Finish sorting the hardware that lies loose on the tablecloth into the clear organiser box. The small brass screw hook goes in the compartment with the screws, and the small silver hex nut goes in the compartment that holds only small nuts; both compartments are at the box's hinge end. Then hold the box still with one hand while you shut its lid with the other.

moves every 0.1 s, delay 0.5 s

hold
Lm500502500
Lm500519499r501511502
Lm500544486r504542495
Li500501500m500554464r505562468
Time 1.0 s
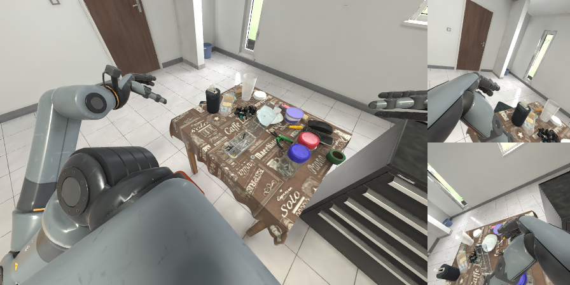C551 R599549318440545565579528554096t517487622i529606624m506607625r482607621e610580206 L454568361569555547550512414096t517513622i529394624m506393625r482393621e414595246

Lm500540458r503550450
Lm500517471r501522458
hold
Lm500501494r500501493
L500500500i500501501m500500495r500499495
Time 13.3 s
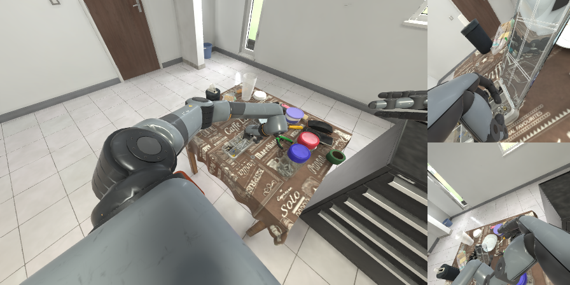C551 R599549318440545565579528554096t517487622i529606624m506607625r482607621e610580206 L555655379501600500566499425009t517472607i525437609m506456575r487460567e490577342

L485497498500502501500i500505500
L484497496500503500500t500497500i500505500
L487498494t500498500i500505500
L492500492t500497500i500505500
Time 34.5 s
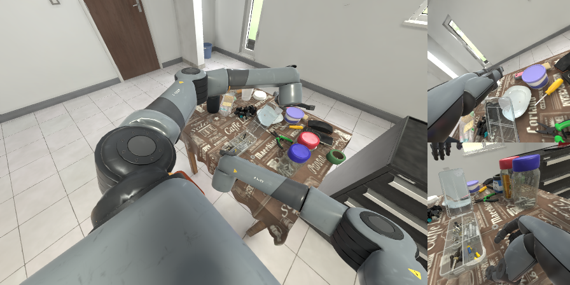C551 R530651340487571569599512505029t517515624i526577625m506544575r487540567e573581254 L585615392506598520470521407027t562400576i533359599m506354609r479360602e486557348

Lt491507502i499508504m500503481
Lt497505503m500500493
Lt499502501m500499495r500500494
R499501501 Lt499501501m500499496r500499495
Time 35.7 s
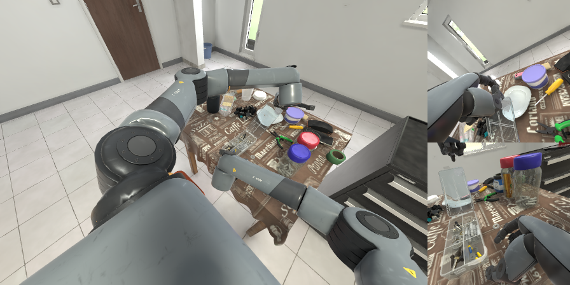C551 R529652342488571569599513505029t517515624i526577625m506544575r487540567e571582255 L585615392506598520470521407000t535423594i530390621m506460565r487462559e486557348

hold
hold
hold
Rt500503500i500497500
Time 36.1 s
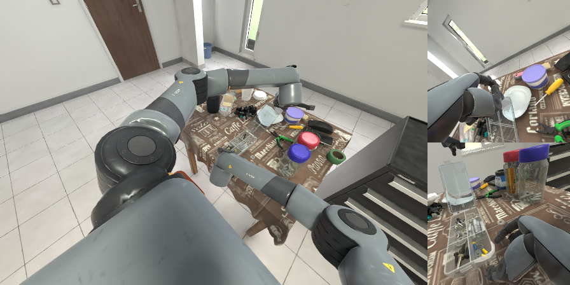C551 R528656347489571570599513503029t517515624i526577625m506544575r487540567e565584256 L585615392506598520470521407000t535423594i530390621m506460565r487462559e486557348

Rt500505500i500494500
R500500500
Rt500504500i500499500
Rt500504500
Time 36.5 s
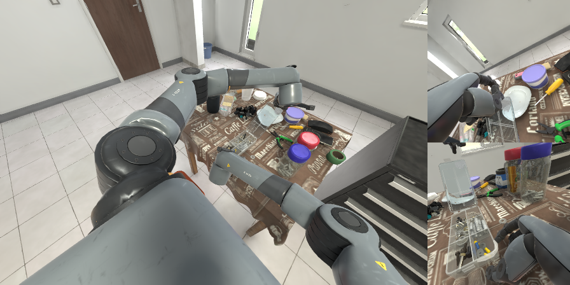C551 R528658348489571570599513503029t517515624i526577625m506544575r487540567e563584257 L585615392506598520470521407000t535423594i530390621m506460565r487462559e486557348

Rt500504500
Rt500504500
Rt500504500
Rt500504500
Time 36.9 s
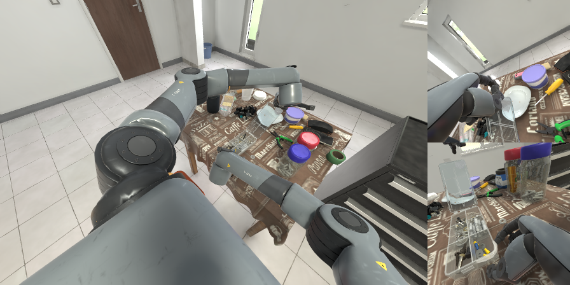C551 R528658348489571570599513503023t517519624i526573625m506544575r487540567e563584257 L585615392506598520470521407000t535423594i530390621m506460565r487462559e486557348

Rt500504500
Rt499504500
hold
Rt500504500
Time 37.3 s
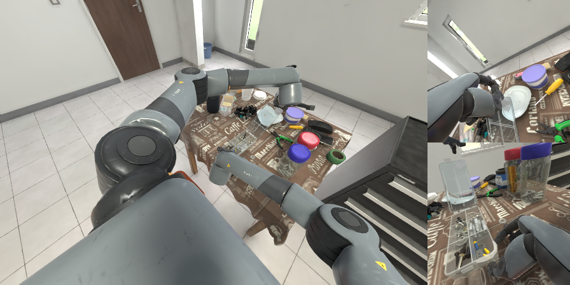C551 R528658348489571570599513503020t517523624i526574625m506544575r487540567e563584257 L585615392506598520470521407000t535423594i530390621m506460565r487462559e486557348

Rt500504500
Rt500504500
Rt501501499i500497499
Ri500496499m500500498r500500498
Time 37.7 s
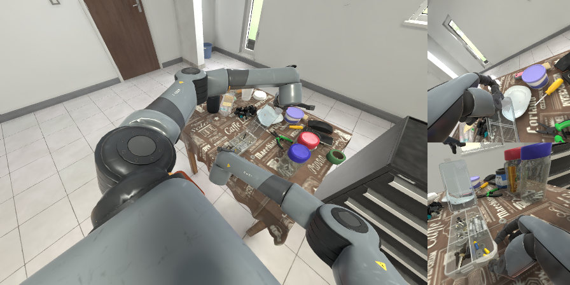C551 R528658348489571570599513503014t517528624i526574625m506544575r487540567e563584257 L585615392506598520470521407000t535423594i530390621m506460565r487462559e486557348

Rt500501499
Rm500500498r500500498
Rm500500498r500500498
hold
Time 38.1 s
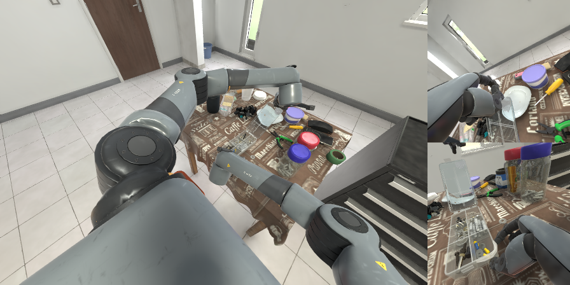C551 R528658348489571570599513503011t517531624i526574625m506544575r487540567e563584257 L585615392506598520470521407000t535423594i530390621m506460565r487462559e486557348

hold
L501500499e502490500
L501500499500501500500e504478501
Le506474501
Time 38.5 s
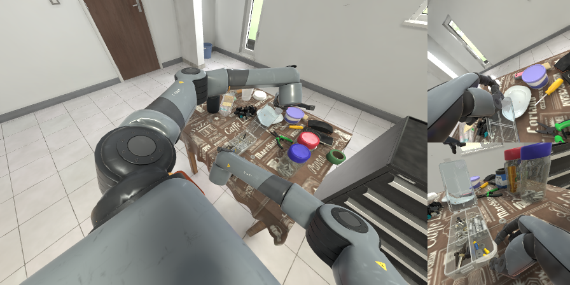C551 R528658348489571570599513503010t517531623i526572625m506544573r487540565e563584257 L585615392506598520470521407000t535423594i530390621m506460565r487462559e486557348

Le507477499
Ri500499500 Le508477498
L500499500e510477497
Ri500499500 Le510478496
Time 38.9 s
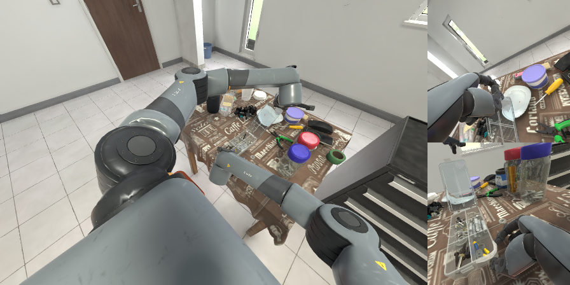C551 R528658348489571570599513503010t516531623i526572625m506544571r487540564e562584257 L585616392506598520470521407000t535423594i530390621m506460565r487462559e487556348

Le509479495
L501500499e511480494
L501500499e513478492
L503503500e512489494
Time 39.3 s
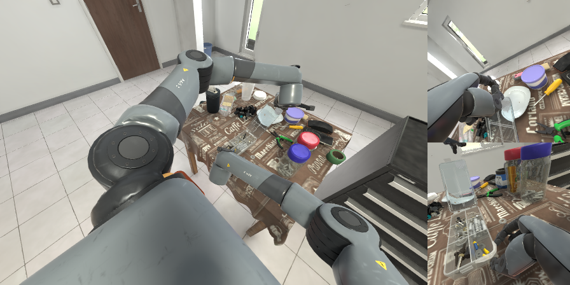C551 R528658348489571570599513503009t516532623i526571624m506544571r487540563e562584257 L585616392507598520469521407000t535423594i530390621m506460565r487462559e489545347

L506508500e511501496
L506517503e511511498
L505522507e511514498
L497516502
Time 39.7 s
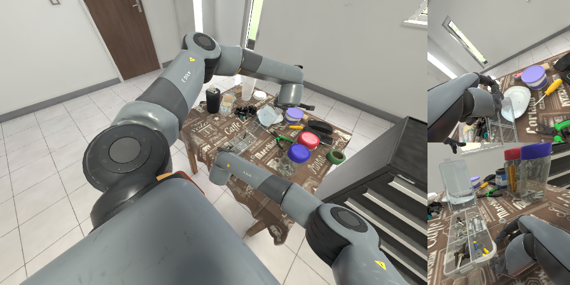C551 R528658348489571570599513503009t516532623i526570625m506544571r487540563e562584257 L585615392507598520469521407000t535423594i530390621m506460565r487462559e494536345

L487504492
L478489484
L473479479
L469478476
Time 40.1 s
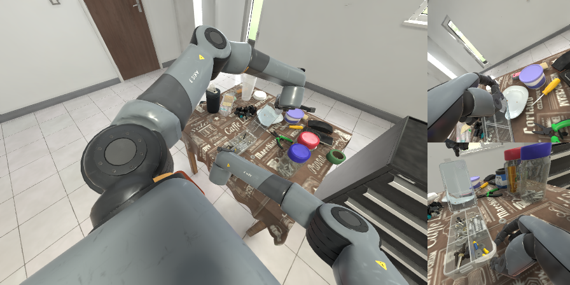C551 R528657348489571570599513503008t516532623i526570624m506544571r487540563e563583257 L587619393506598520469521407000t535423594i530390621m506460565r487462559e499535344

L467481475i500502501
L465486474i500503501
L465490473
L464493474499502500500i500502500
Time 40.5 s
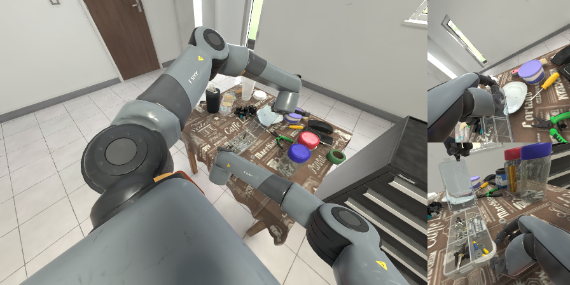C551 R528657348489571570599513503008t516532623i526570624m506544571r487540563e562583257 L583622391506598520469521407000t535423594i530390621m506460565r487462559e495534344

L462496475498506499500i500501500
L459501478497511497500
L458504481497514496500e440501489
L459508482496516495500i500499500
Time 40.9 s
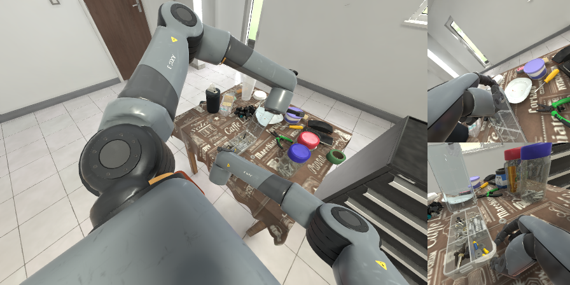C551 R528657348489571570599513503008t516532623i526570624m506544571r487540563e563583257 L568613380507598520469522407000t535423594i530390621m506460565r487462559e481524345

L461512483496516495500
L462517485496516495500
L462522487496517495500
L465525490496517494500
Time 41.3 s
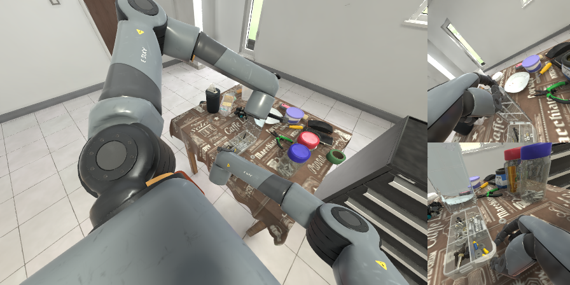C551 R528657348489571570599513503008t516532623i526570624m506544571r487540563e562583257 L552611369512598518462521410000t535423594i529391621m506460565r487462559e461522344

L467528492496517494500
L471531495496517494500
L473534498496517494500
L477536500496517495500
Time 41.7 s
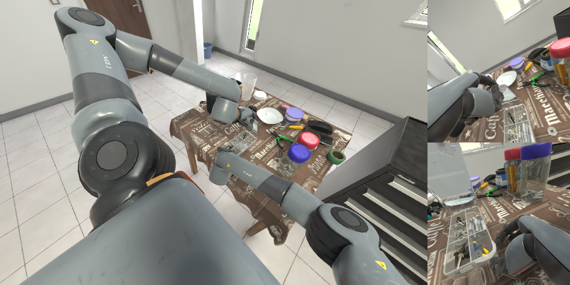C551 R528658348489571570599513503008t516532623i526570624m506544571r487540563e563584257 L538615362521597510445520419000t535423594i530390621m506460565r487462559e436526336

L480538501496516495500
L484539502497513495500e525514524
L487539500497509496500
L490535498498505498500
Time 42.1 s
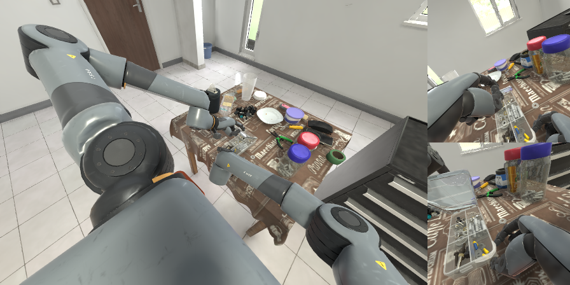C551 R528658348489571570599513503008t516532623i526570624m506544571r487540563e563584257 L523626357531595498428521434000t535423594i530390621m506460565r487462559e424530328

L495526499
L497519499
L498513498
L499509499
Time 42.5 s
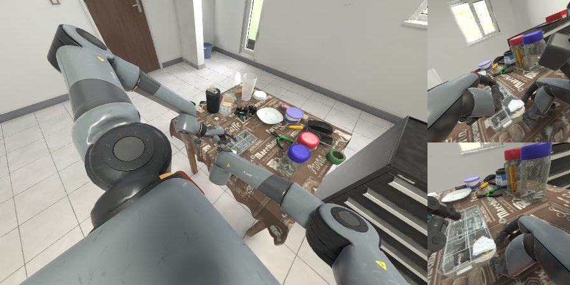C551 R528658348489571570599513503008t516532623i526570624m506544571r487540563e563584257 L514641357536592485416524452000t535423594i530390621m506460565r487462559e432533335

L499509499
L500508500
Rt500497501i500501501m500500503r500500503 Li500505502
Rt500501501
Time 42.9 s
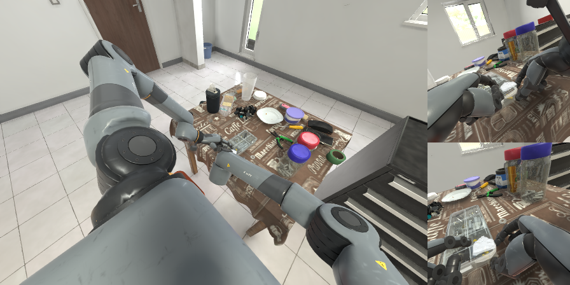C551 R528658348489571570599513503008t516532623i526570624m506544571r487540563e563584257 L510655357537591480414526457000t535423594i530389620m506460565r487462559e439541341

Ri500501500m500500503
Rt500504500 Li500505502
Rt500505500
Rt500505500
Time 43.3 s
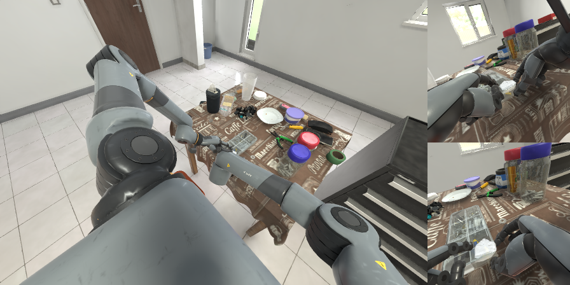C551 R528658348489571570599513503008t516533623i526570624m506544571r487540563e563584257 L510658356538590481414527457000t535423594i530388620m506460565r487462559e440543342

Rt501501499i500498500
Rt501496499i500501500 L499498499i499505502
Rt500487500i500505500 L499491499
Rt500480500i501509500 L497478499i500505502
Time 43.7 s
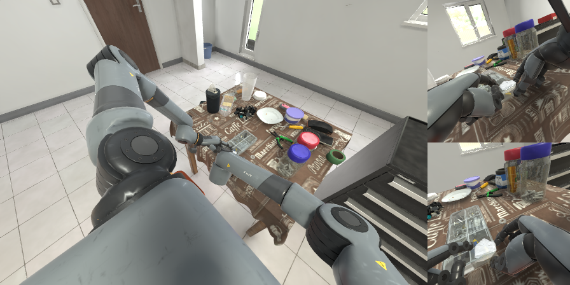C551 R528658348489571570599513503007t516533624i526571625m506544575r487540566e563584257 L510658357538590481414527457000t535423594i530388620m506460565r487462559e440543342

Rt500482500 L495464500i500501500
R500496496 L487456498i500497499
R501491491i500502500 L479455496
R502485485 L477461496i500497499e465480461
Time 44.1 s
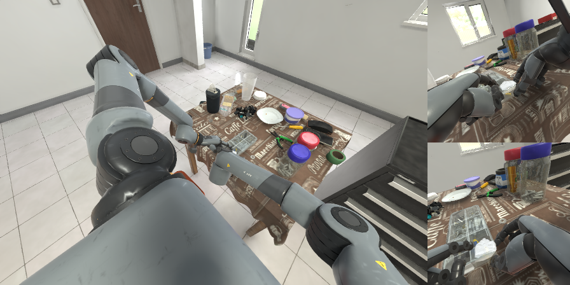C551 R528658348489571570599513503006t517535624i526570625m506544575r487540566e563584257 L510657357538590481414527457000t535423594i530389620m506460565r487462559e439543342

R503481481e521495495 L479467498e479480469
R504477480e523494494 L482474498e490479478
R504470476e525485497 L488481498e495483484
R504464472e524467503 L492487499e498489490
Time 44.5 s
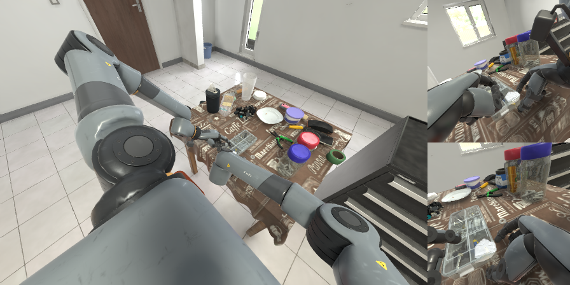C551 R528657348489571570599513503031t517514624i526579625m506544575r487540566e563583257 L507644356537591481414526457000t535423594i529393622m506460565r487462559e429533333

R504463472e519454508 L496494499
R504467475e513453508
R502476482e508469504 L500500500
R501486490
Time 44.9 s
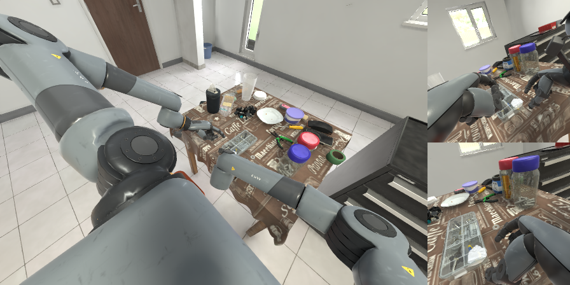C551 R529649341489571570599513503033t517512624i527580625m506544575r487540566e572581255 L498629355537591481414526456000t535423594i530390621m506460565r487462559e419525320

R501494496
hold
hold
hold
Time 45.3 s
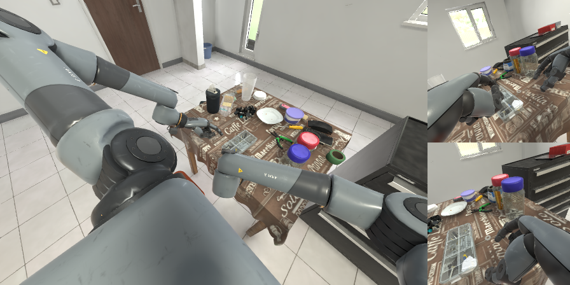C551 R531634329489571570599513503033t517512624i527580625m506544575r487540566e581564257 L496626354537591480414526457000t535423594i530390621m506460565r487462559e418522317

hold
hold
hold
hold
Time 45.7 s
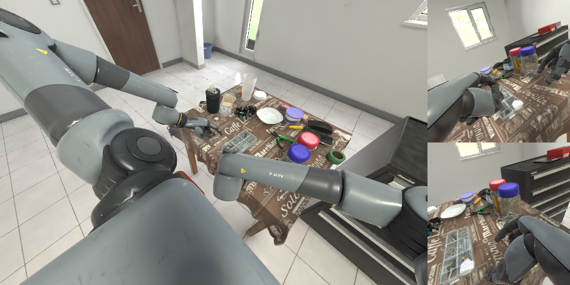C551 R531630326489571570599513503033t517512624i527580625m506544575r487540566e583560257 L496626354537591480414526457000t535423594i530390621m506460565r487462559e418522317

hold
hold
hold
hold
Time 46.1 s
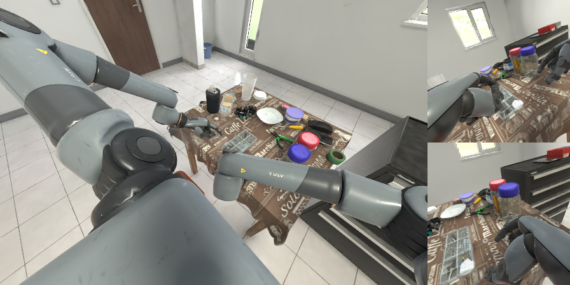C551 R531630326489571570599512503033t517512624i527580625m506544575r487540566e583560257 L496626354537591480414526457000t535423594i530390621m506460565r487462559e418522317

hold
hold
hold
hold
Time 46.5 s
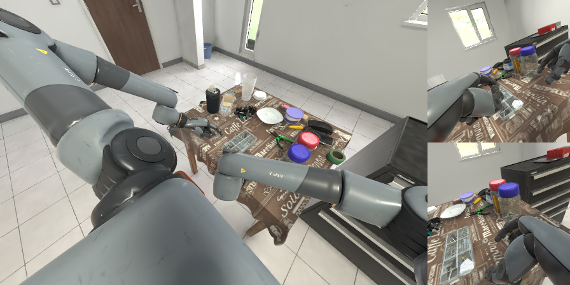C551 R531630326489571570599512503033t517512624i527580625m506544575r487540566e582560257 L496626354537591480414526457000t535423594i530390621m506460565r487462559e418522317

done
